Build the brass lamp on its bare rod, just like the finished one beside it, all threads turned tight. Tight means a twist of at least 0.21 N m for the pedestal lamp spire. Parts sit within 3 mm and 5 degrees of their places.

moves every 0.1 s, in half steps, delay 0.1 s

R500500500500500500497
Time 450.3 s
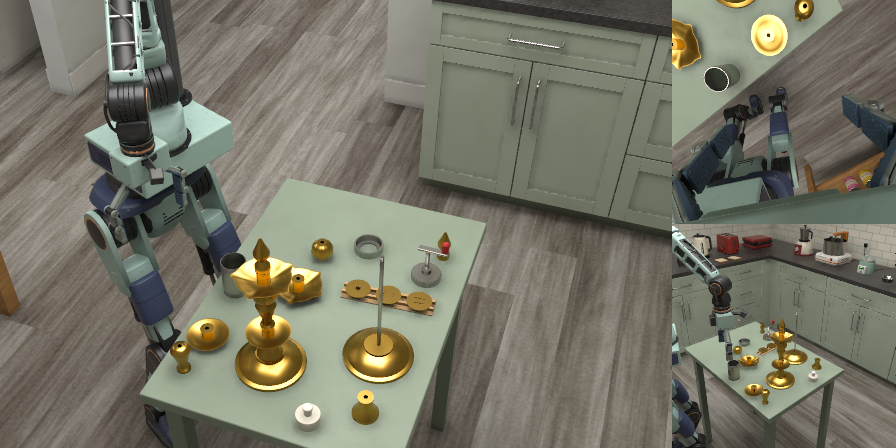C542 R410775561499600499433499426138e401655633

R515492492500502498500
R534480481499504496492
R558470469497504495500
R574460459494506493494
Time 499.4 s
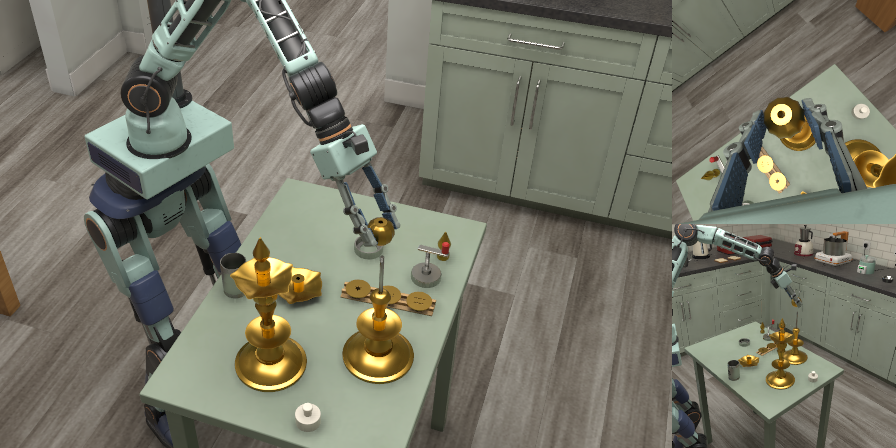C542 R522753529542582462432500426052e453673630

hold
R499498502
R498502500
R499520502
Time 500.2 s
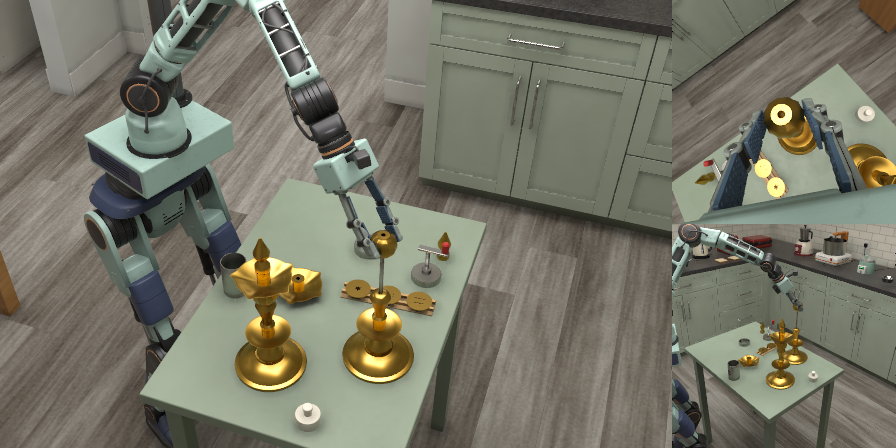C542 R523761529542582461432500426052e454674629

R500514502
R500508500
hold
hold
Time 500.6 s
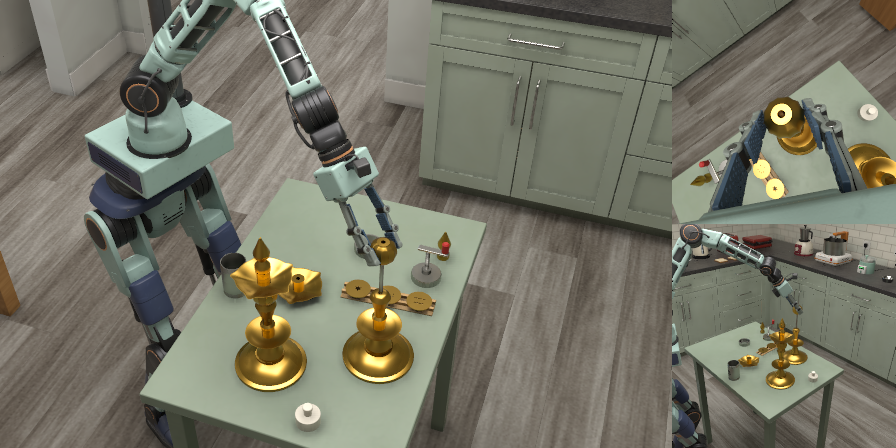C542 R523764530542582462432500426052e454675629

hold
R500522500
R500550500
R500576500
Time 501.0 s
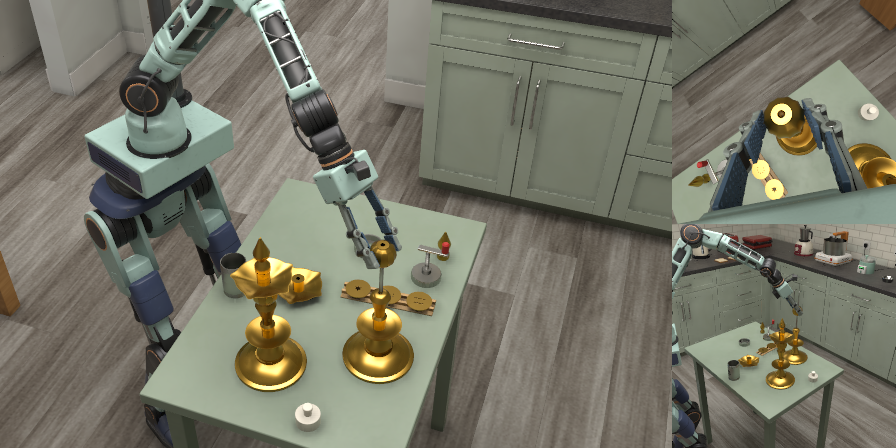C542 R523770530542582462433500426052e456676627

R498580500e516518473
R498564500e513516478
R498544500e508512482
R498526500e503508487
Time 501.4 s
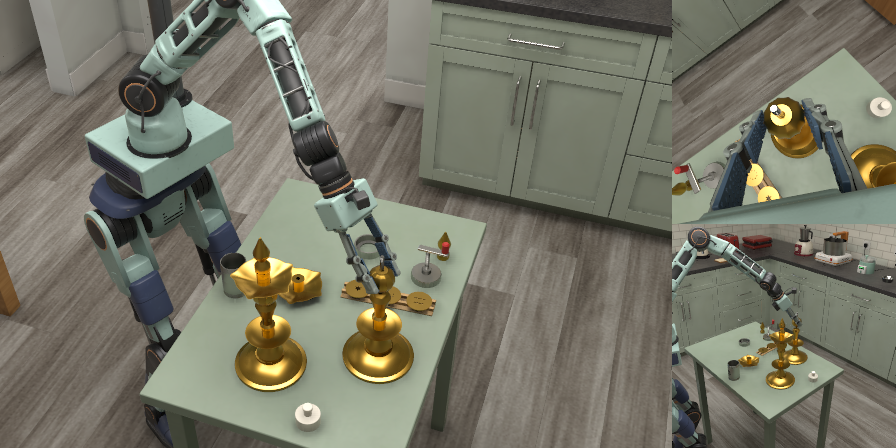C542 R523784530542582461433500426052e458679622

R498518500e502504491
R498508500e501502496
Re500502498
R498504500500500500500
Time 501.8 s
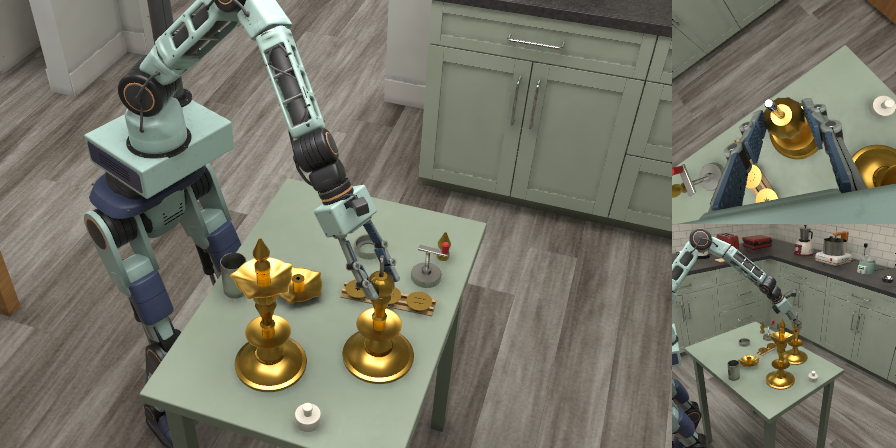C542 R523786530542582461433500426052e458680621

hold
hold
R500500500500500500500
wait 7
R500498500500500500521
R500500500
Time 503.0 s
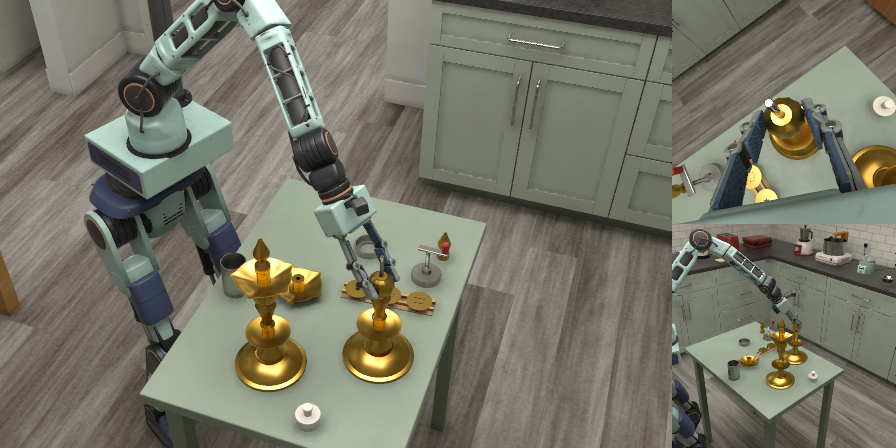C542 R523786530543582461433500426052e458679621

hold
hold
hold
hold
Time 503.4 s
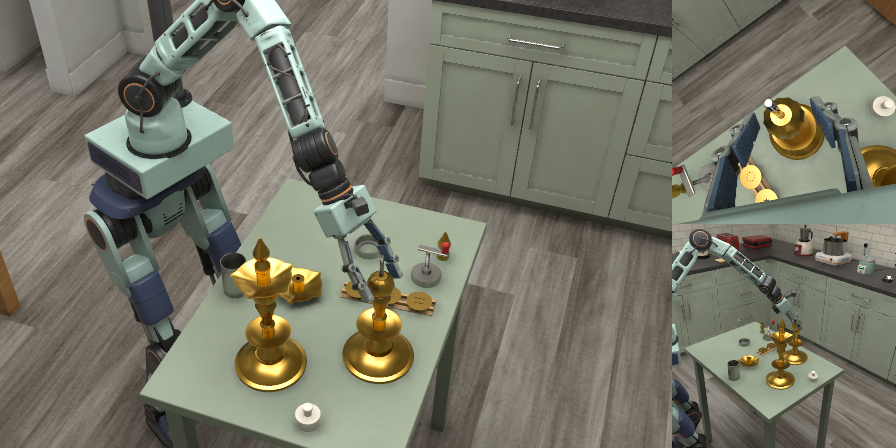C542 R523786530543582461433500426073e458679621

R488482511
R477464522
R462454538500504500500
R453462551500512502494
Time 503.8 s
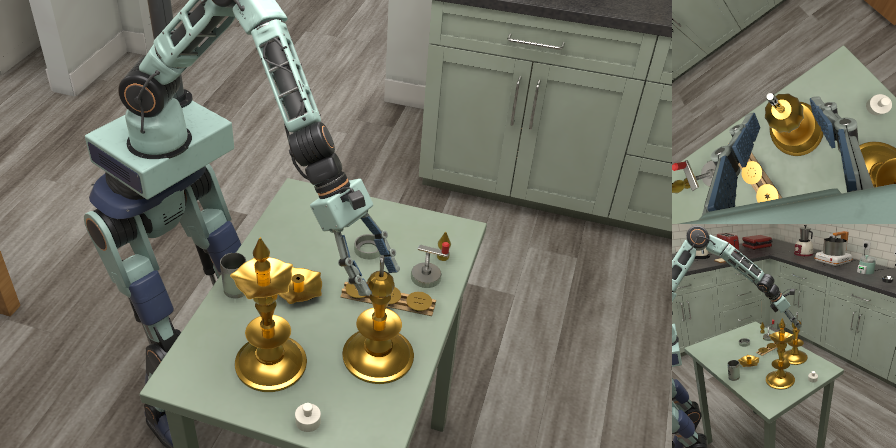C542 R519781533543581461432500426073e453674626

R450500562500522502500
R453540567500530502491
R453560567500534502500
R453562569500534500496
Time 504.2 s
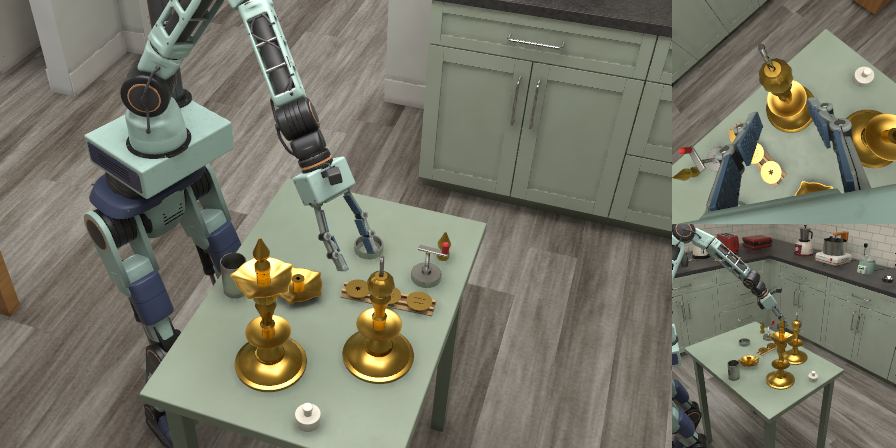C542 R509783547535582454420500439063e450670639

R453560569500534500500
R451560568500534502497
R453560569500534502500
R453558569500534502496e548568618
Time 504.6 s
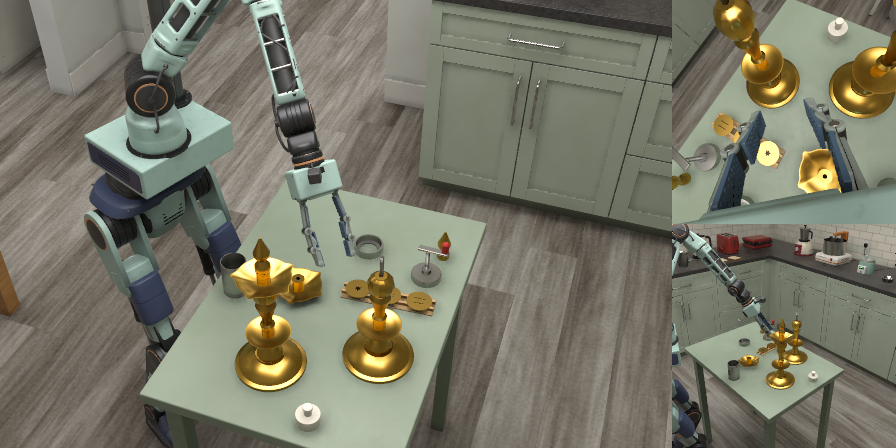C542 R499796562522582447408500462056e457677656

R452560570500534502500e545588631
R453558569500532500496e533602634
R455558567500532500500e520612631
R456556565500532500500e505612618
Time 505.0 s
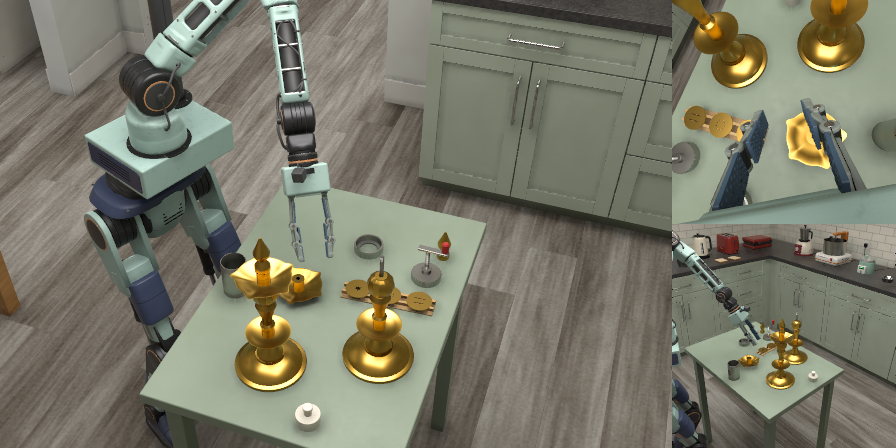C542 R488809577509582443401501486047e464697684

R462546553500526502500e495592588
R472534538502520501500e492564560
R486518520
R498506507500504500497
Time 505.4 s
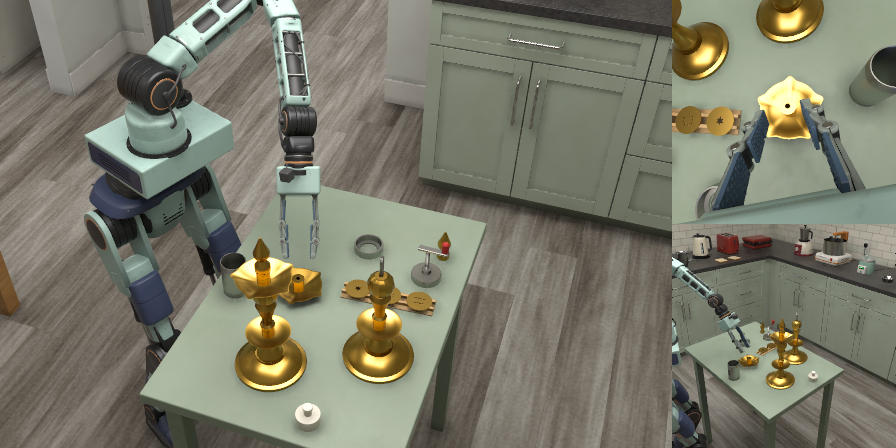C542 R481818588498582442400500504047e462712698

R500500500500500500497
R500500500
hold
hold
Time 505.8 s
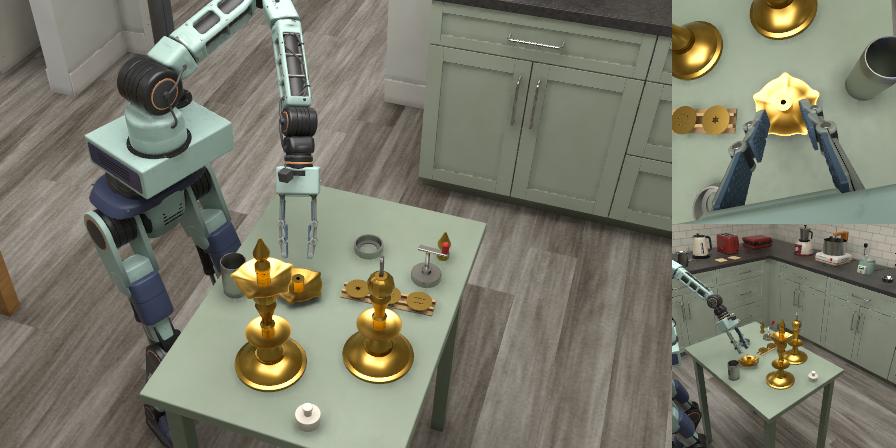C542 R481818588498582442400500504044e462712698

R499516488
R498534476
R499544469
R499542471
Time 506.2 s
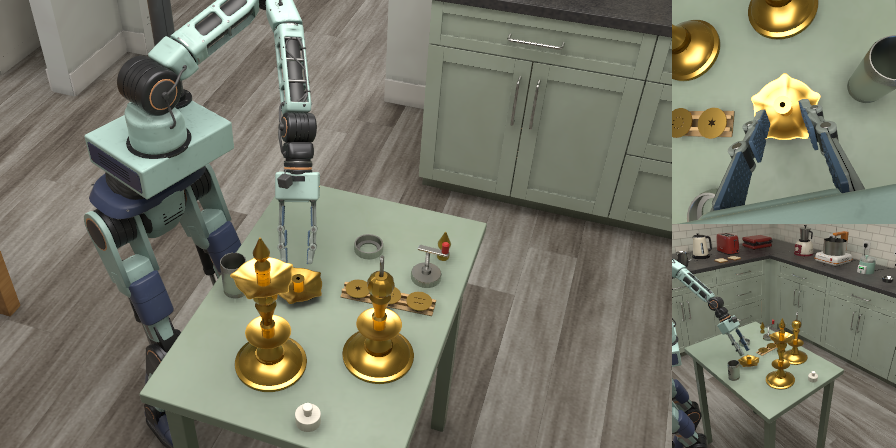C542 R481823584498582442400500504044e468711691

R498536476
R499530480
R499516488
Re504506499
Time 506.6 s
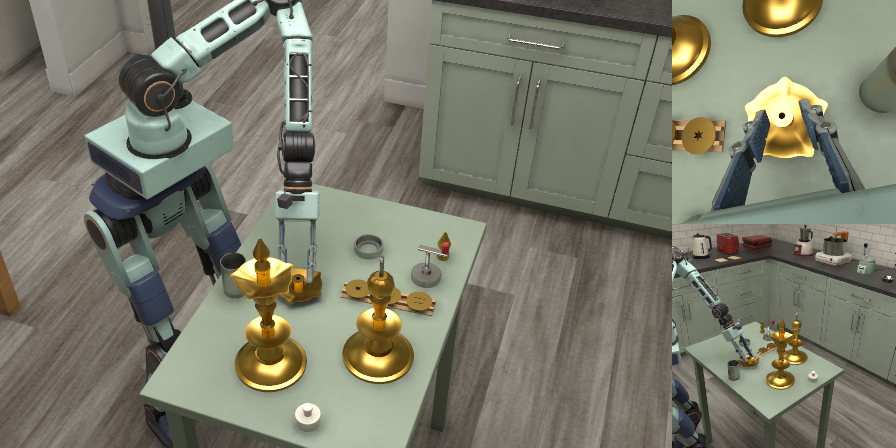C542 R480830579498582442400500504044e474709679

hold
hold
R500500500500500500460
R500500500500500500460
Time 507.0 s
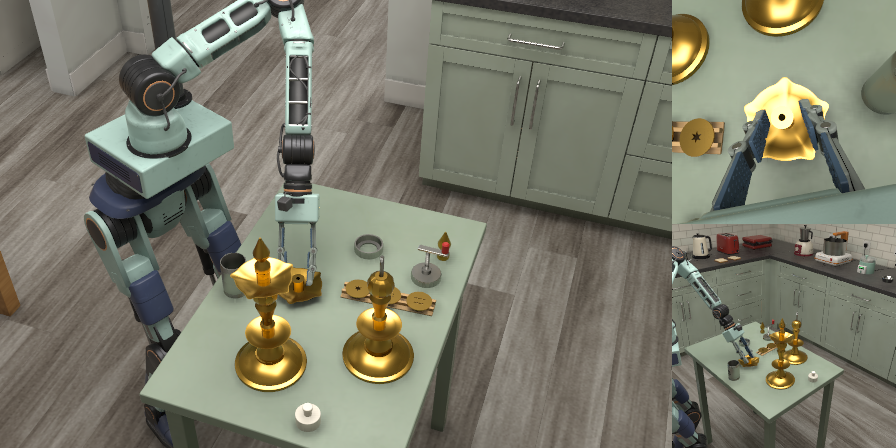C542 R480830579498582443400500504044e474711681

R500500500500500500460
R500500500500500500464
hold
hold
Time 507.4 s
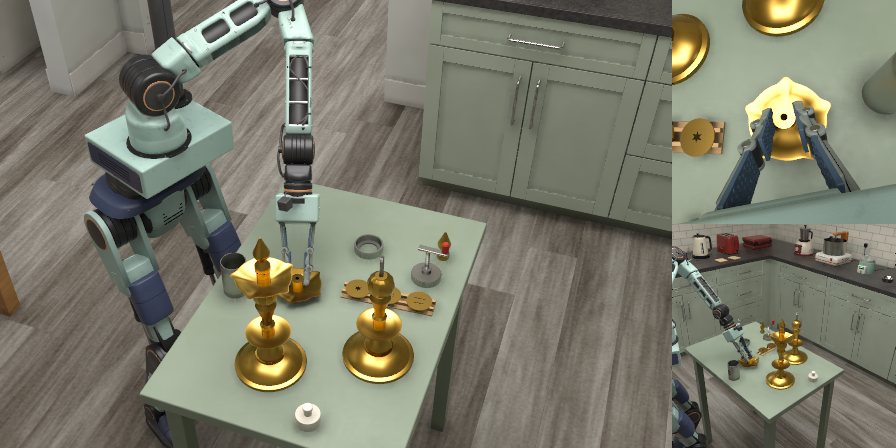C542 R481830579498582442400500504027e474710681

hold
hold
R500476498
R501450498
R508426492500494500500e469472526
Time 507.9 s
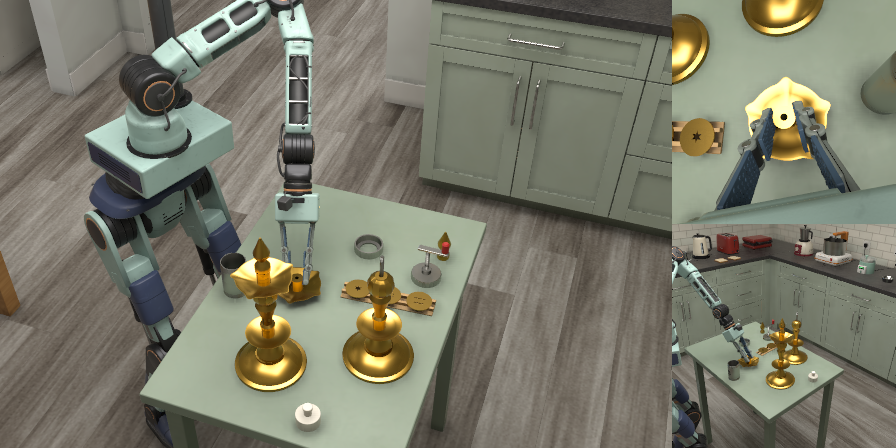C542 R481827579498582443400500503027e472708683

R515414484500488500500e467460515
R520408474500484500500e466444496
R525404469498480500500e463434483
R529402466498476500500e462434479
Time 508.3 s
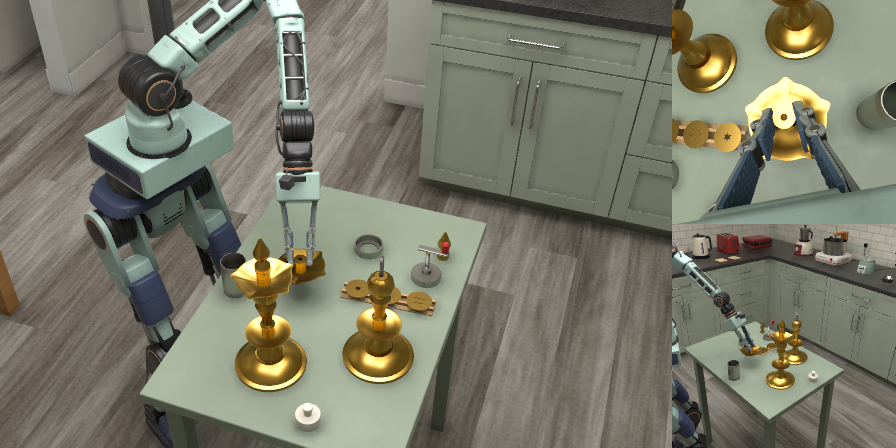C542 R484808575503582443400500494027e464696682

R531402466498476499500e462440479
R531402466498476499500e461444477
R531402466500476500500e461450475
R532402463500476500500e462452470
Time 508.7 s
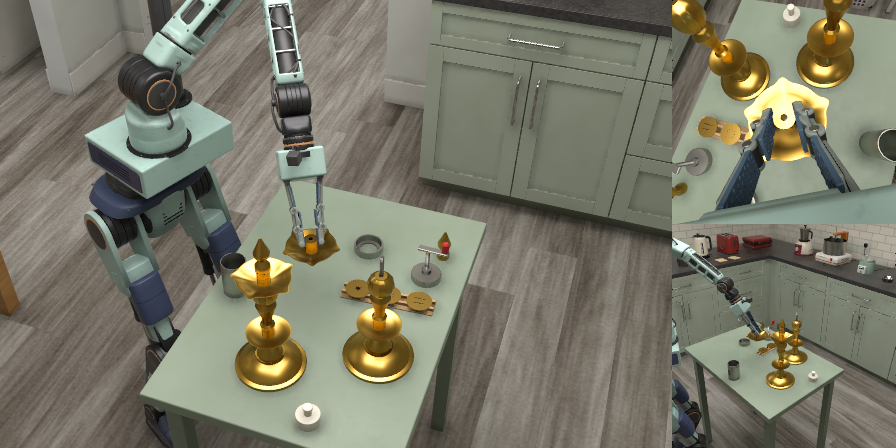C542 R491786568514582445403500475026e455683677

R533404461498476499500e465456466
R539406457498474499500e471460460
R540412453500474498500e477464450
R545418448500474498500
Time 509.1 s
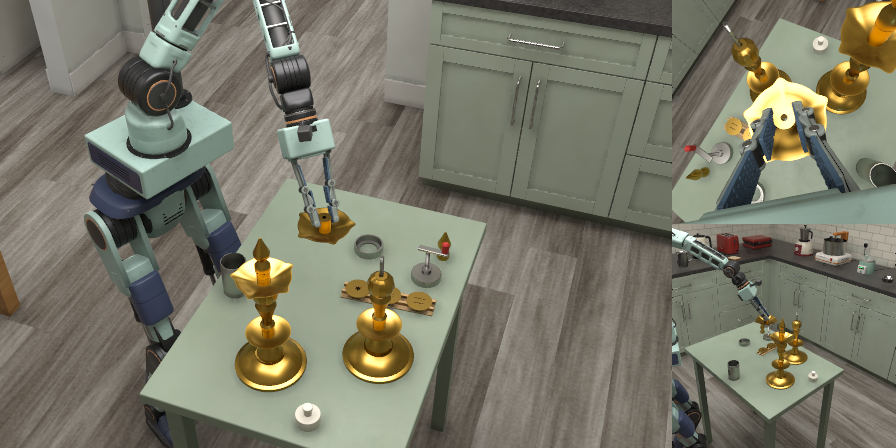C542 R498766559524582449410500457026e449674668

R548424443498474499500
R554430437498472499500
R559438432500472498500
R560448427500474498500e520504417
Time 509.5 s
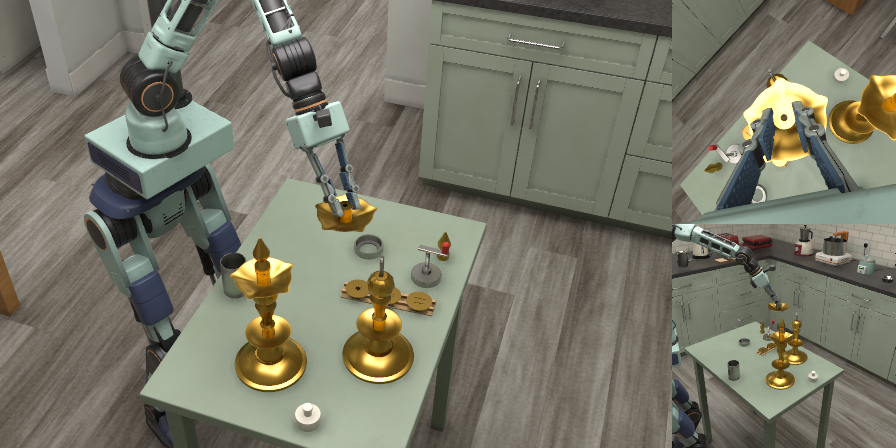C542 R509750545534582455420500440026e449670651

R561460429498476499500e530516420
R553474441498480499500e528520431
R540482455499486496500e522518447
R521492476499492496500
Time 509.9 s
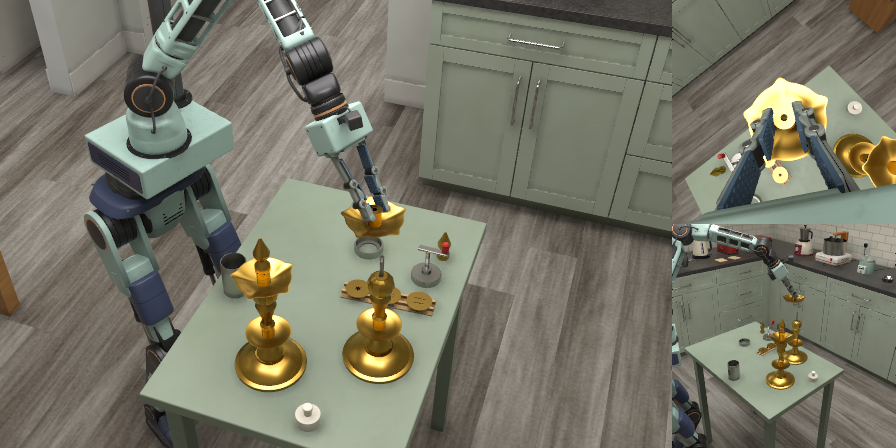C542 R521742531541583461431500428026e455674636

R507498494
hold
hold
R500518502
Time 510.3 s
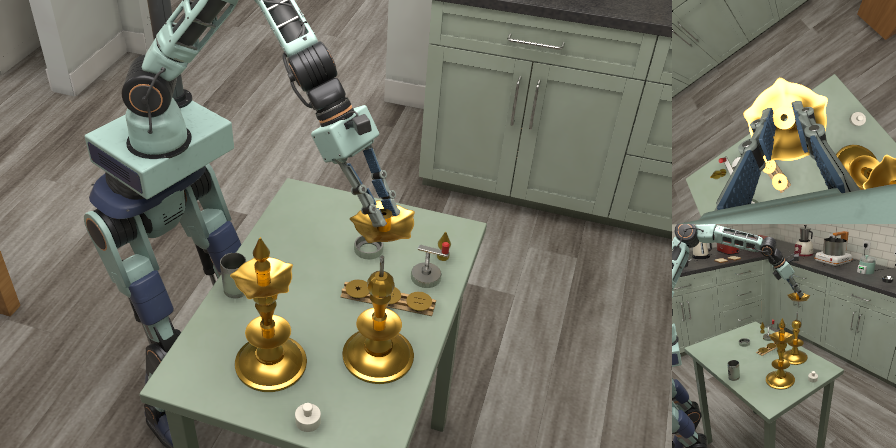C542 R523742529543582461433500426026e455674635

R500538502
R500550502
R499554502
R498552500
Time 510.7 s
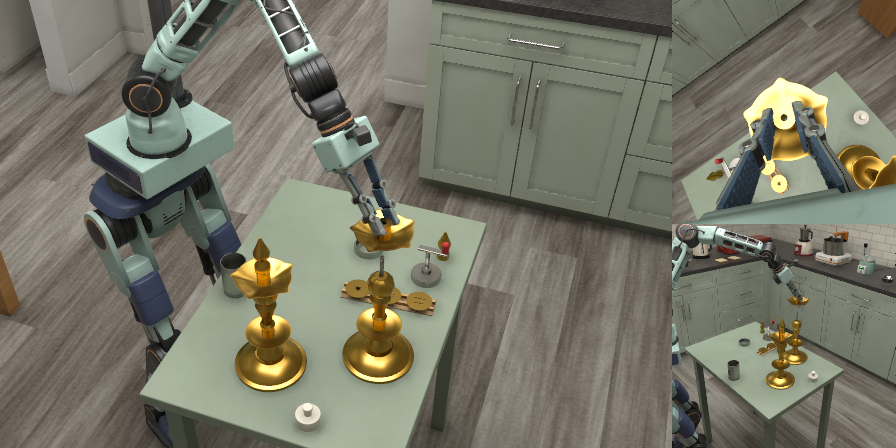C542 R523750529543582461433500426026e457675634

R498546500
R499532502
R498518500
R498514500
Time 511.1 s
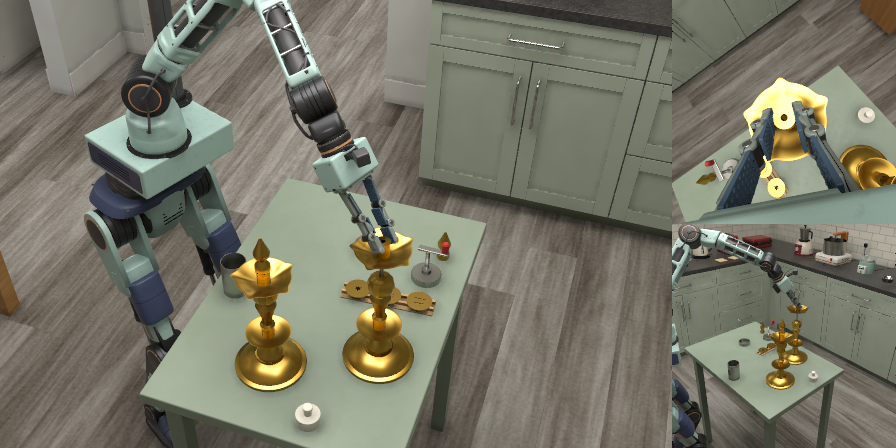C542 R523759530543582461433500426026e458676633

R500514500
hold
hold
hold
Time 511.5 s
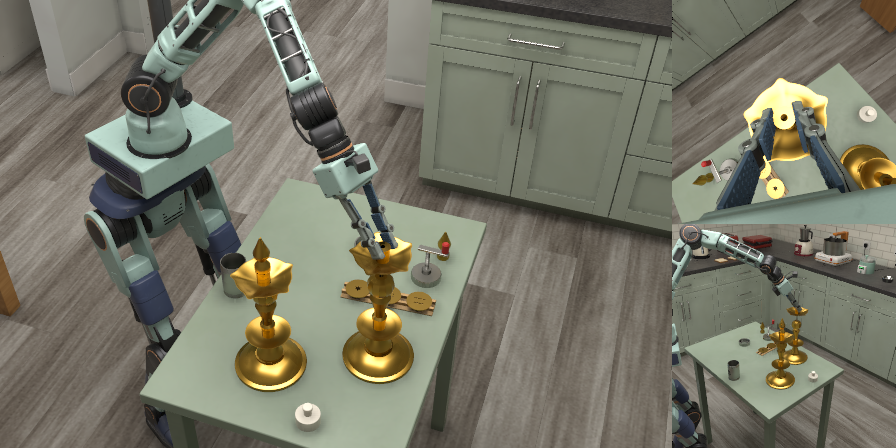C542 R523762530543582462433500426026e458677632

hold
hold
R500520500e510508500
R498540500
R500544500
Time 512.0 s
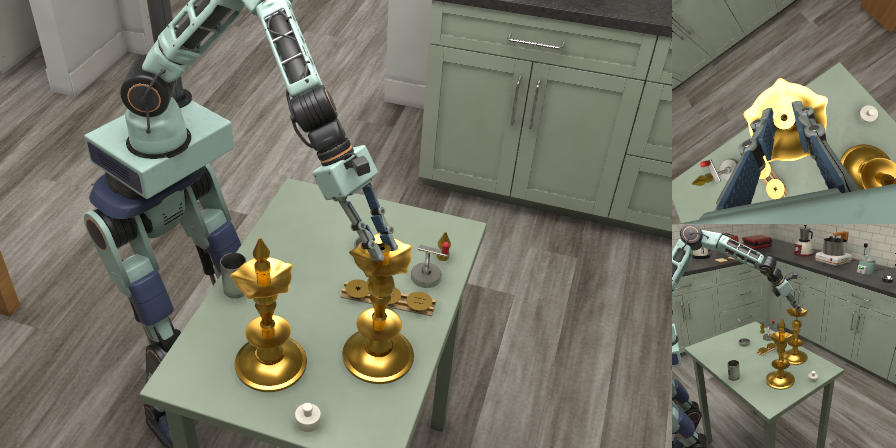C542 R523766530543582462433500426026e460678632

R498532500
R498524500
R500518500
hold
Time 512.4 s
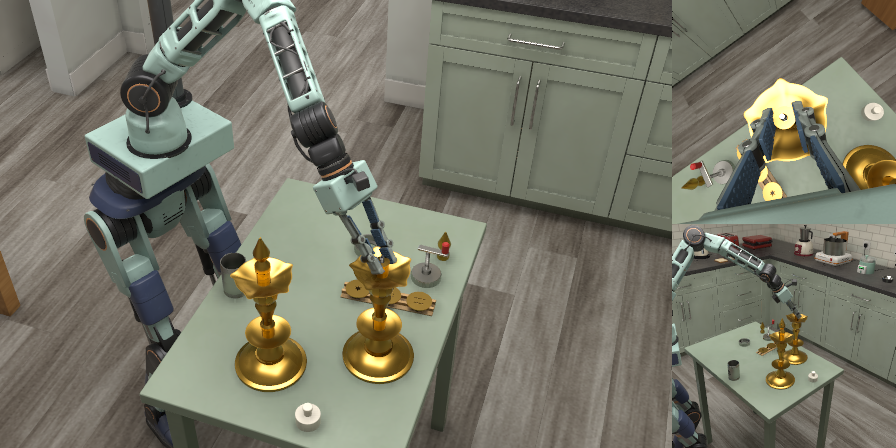C542 R523772530543581461433500426026e460679630

R500506500
hold
hold
R500500500500500500500
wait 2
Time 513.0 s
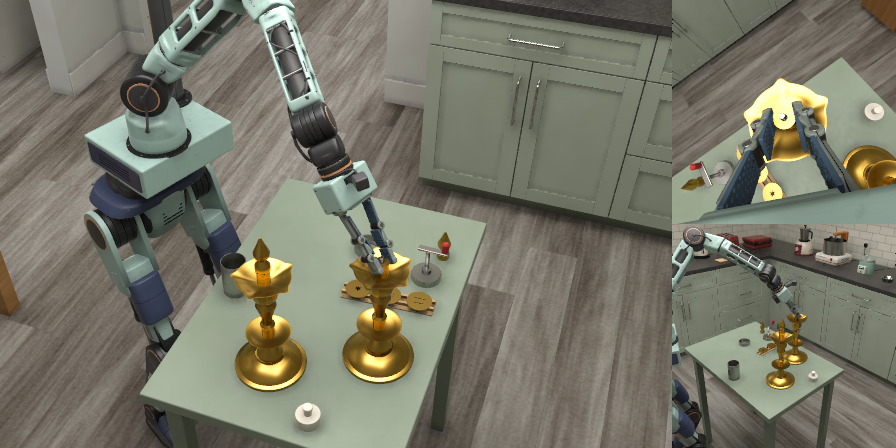C542 R523772530543581461433500426026e460679630

hold
R500498500
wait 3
R500500500500500500517
hold
hold
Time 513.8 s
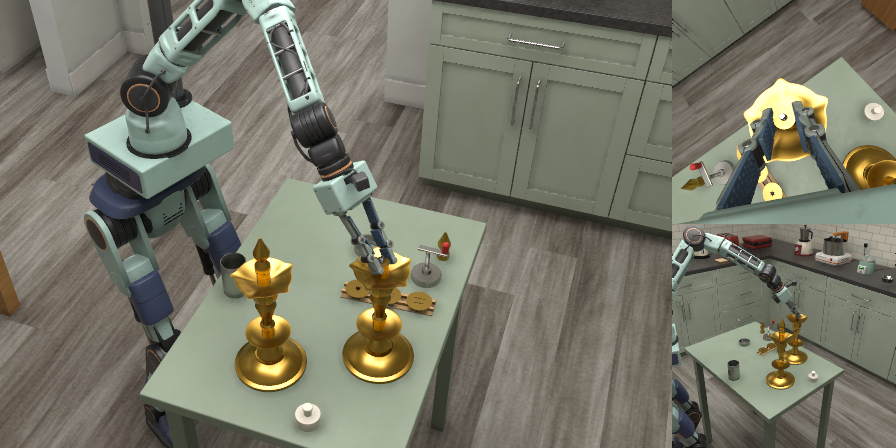C542 R523772530543582461433500426032e460679630

hold
hold
hold
R488482509
R479464522500500502500
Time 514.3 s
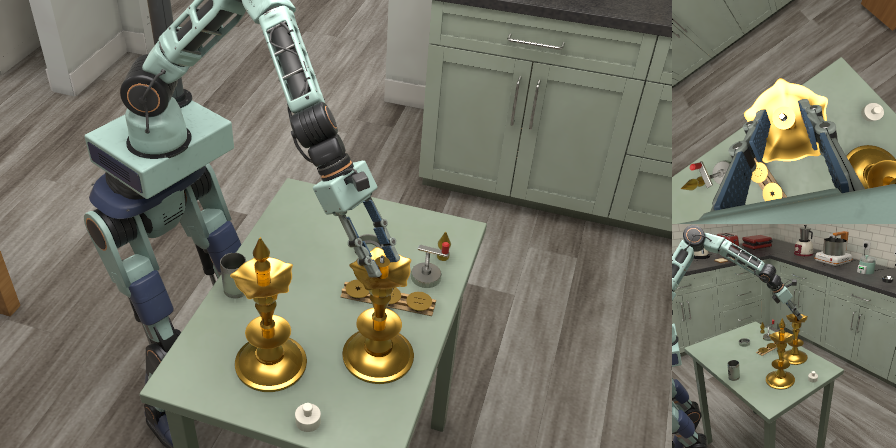C542 R523772530543582461433500426043e459678631

R478448543502494501500
R486448561503488503500
R511468576504480507500
R536496588506470509500e492494527
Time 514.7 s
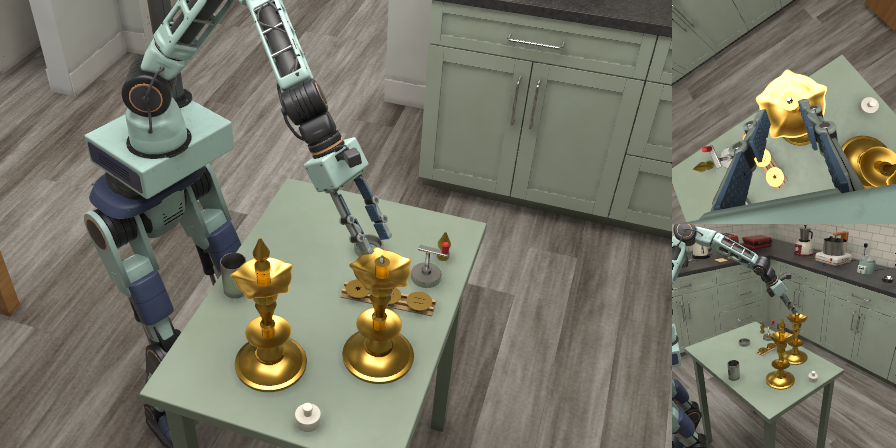C542 R519761540544583465438500422043e451671638

R550510593507466511500
R550510593507466511503
R548508593507466511500
R548510591505466511500
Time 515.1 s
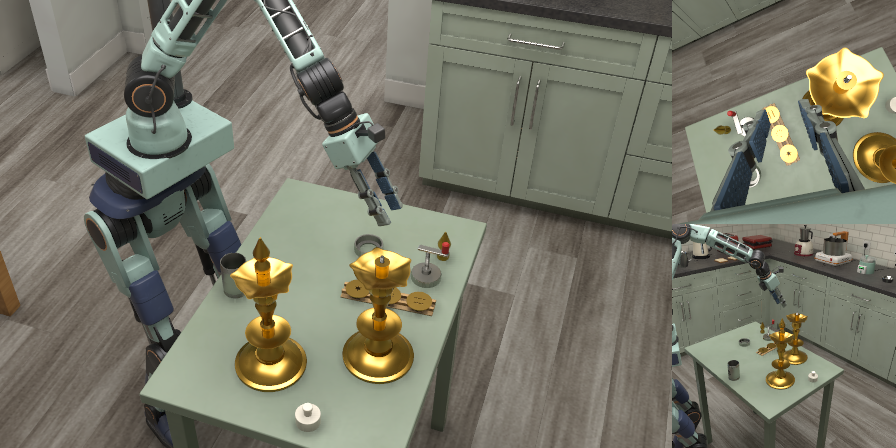C542 R529762561544588480459500409046e451671643

R548512591505468511500e515510519
R548510593505466511500e519514520
R548510591503466512500e519516518
R548510591503466512500e520518516
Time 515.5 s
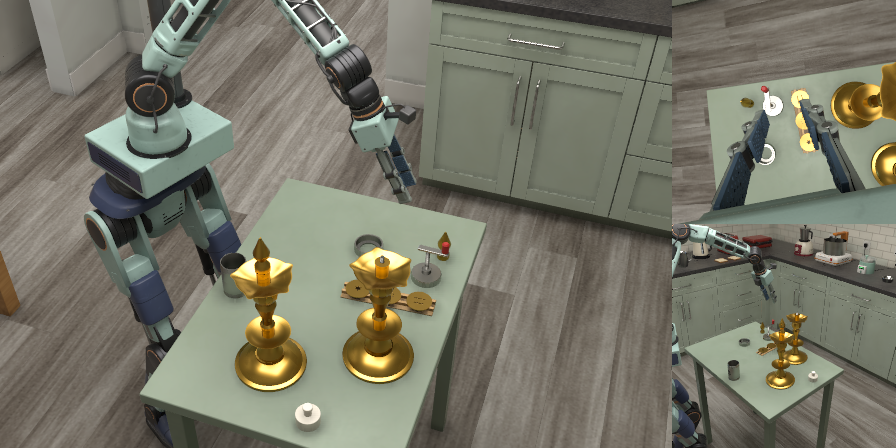C542 R540765581539592493483500401046e455674647

R548510591502468510500e523518517
R545508588500468510500e523520517
R536508571500474508500e520520514
R525506551500482506500
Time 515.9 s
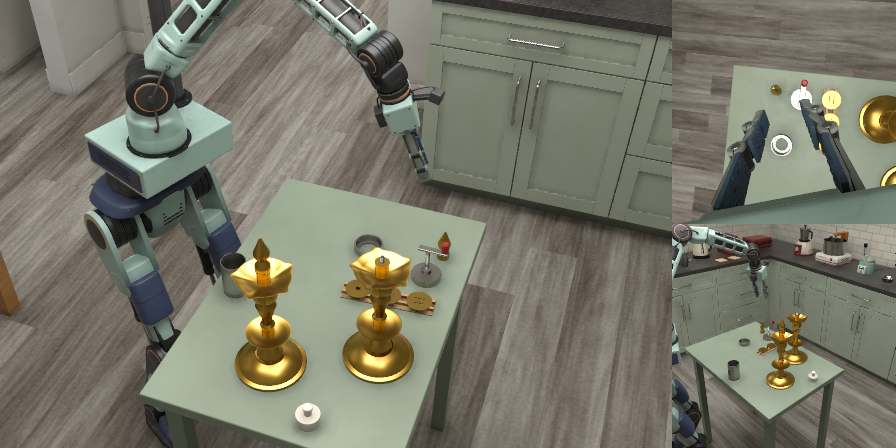C542 R550767600532595502507500400046e460678650

R513502526500490502500
R504500507
hold
hold
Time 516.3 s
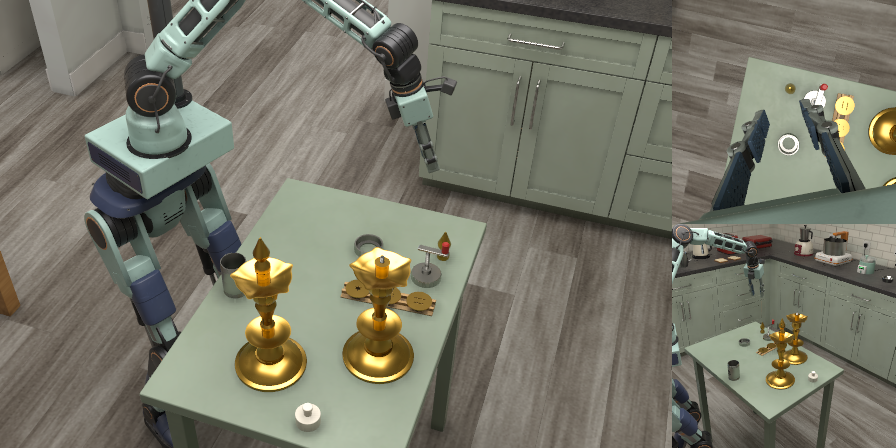C542 R552767605530595504514500401046e461679651

B501499500
B505495500
B513487500
B521479500
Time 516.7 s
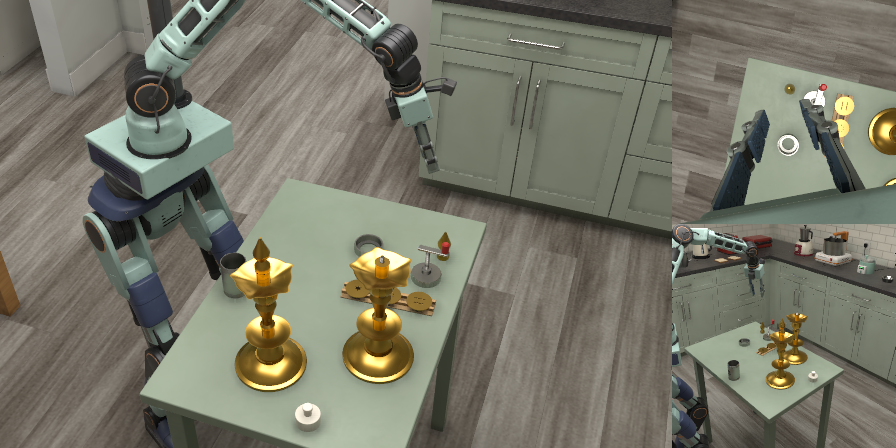C542 R552767603530595504514500401046e461679647

B525475500
B523477500
B518483500
B509492500
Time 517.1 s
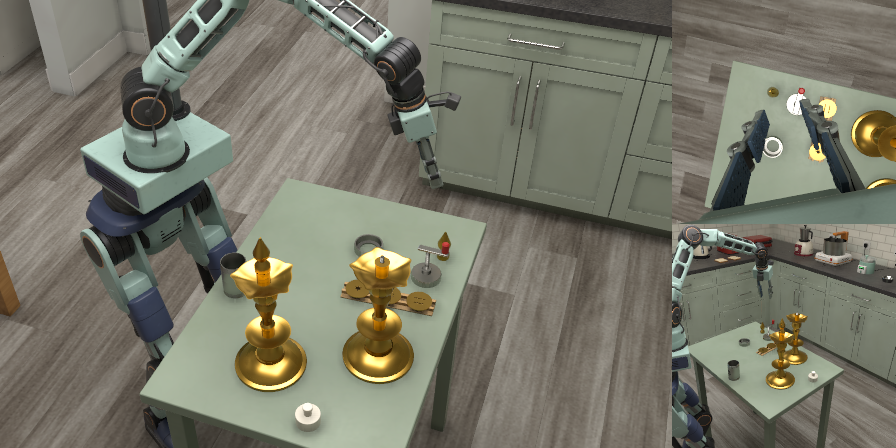C542 R553767588530595504513500401046e462679633

hold
hold
hold
hold
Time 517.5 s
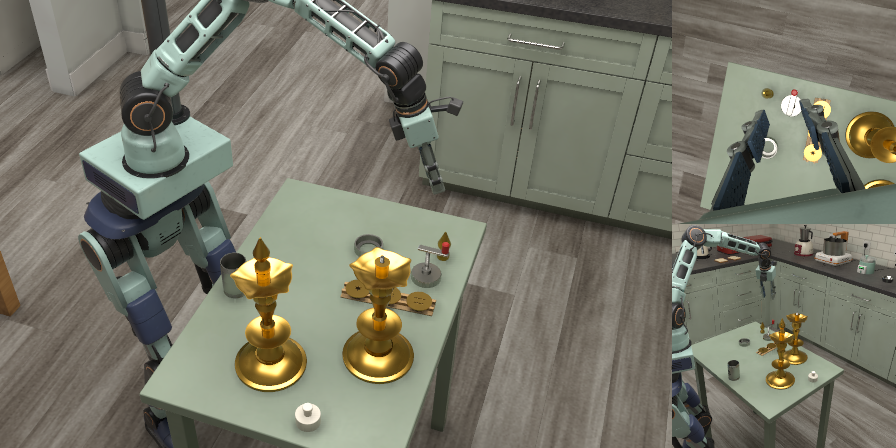C542 R553767587530595504514500401046e462679633

hold
hold
R510482514500494502500
R519462528499486504503
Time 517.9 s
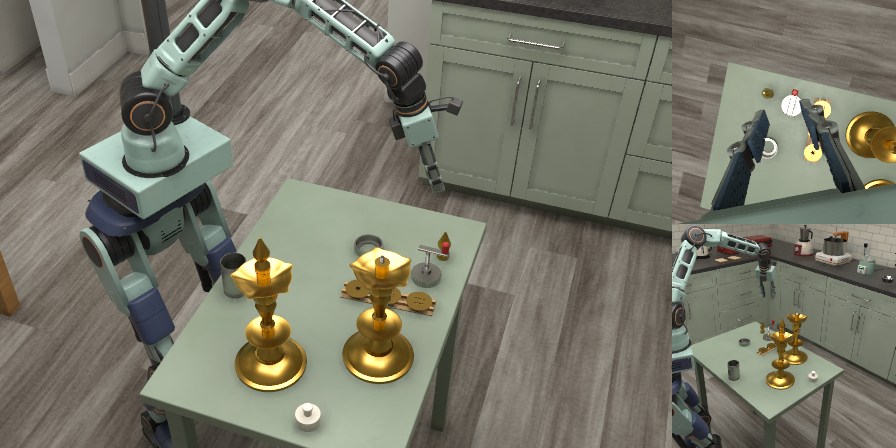C542 R554766588529595505515500401046e462679633

R529450542498478509500
R535452551499472511500
R535472549497468511500
R529496542496466509500
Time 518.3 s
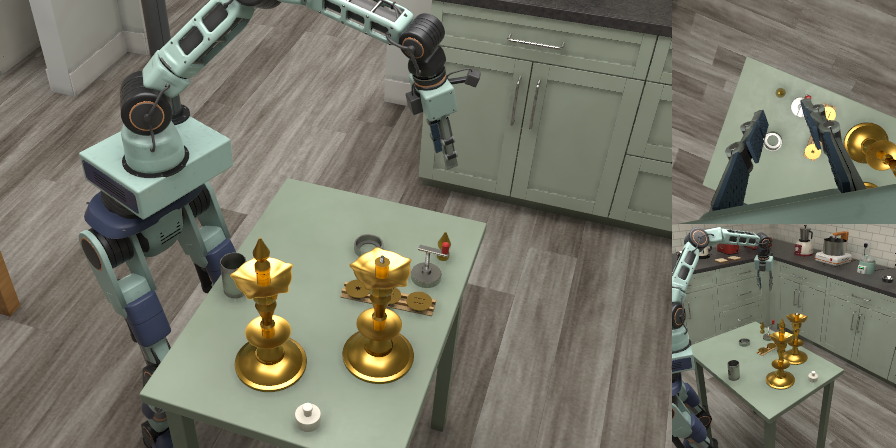C542 R561756598521597507534500406049e467684632

R523524533496468509500
R518548524496468509500
R515574519496468509500e535548501
R509588512496468507500e533546506
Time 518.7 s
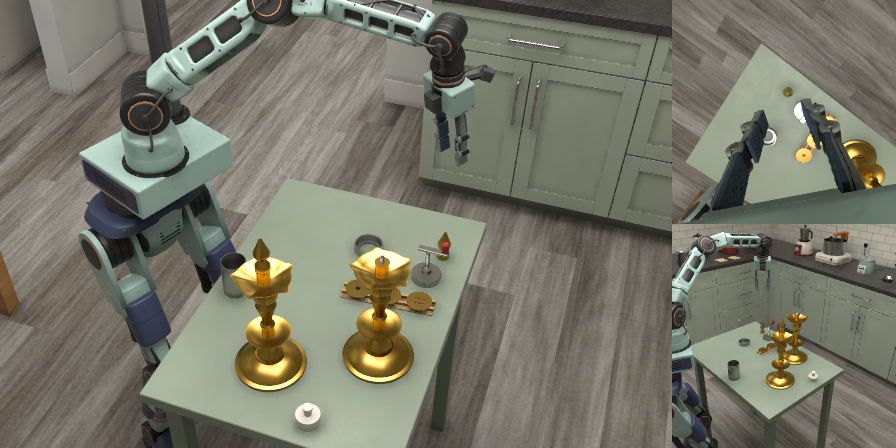C542 R565766604511599508556500417049e475694630

R504596507493472506500
R500600502493474506503
R500602500493476506500
R500600498495476505500
